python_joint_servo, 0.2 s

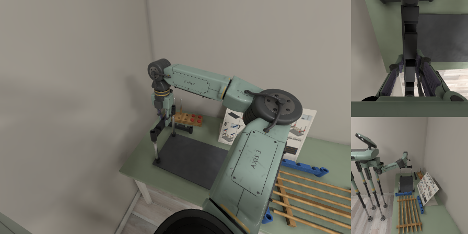R joints 26 111 -80 103 -67 95 84, 631 235 234, 0 0 -100, -6 -100 0, 25. Torso joints 604. Base. Camera 236 29 624, 72 26 -64, 34 -94 0
arm.servo_j([0.446, 1.940, -1.393, 1.804, -1.166, 1.651, 1.471])
arm.gripper.move(0.025)
torso.move(0.604)
base.move(0.000, 0.000, 0.000)

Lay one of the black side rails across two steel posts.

arm.servo_j([0.445, 1.932, -1.404, 1.811, -1.177, 1.641, 1.473])
arm.gripper.move(0.000)
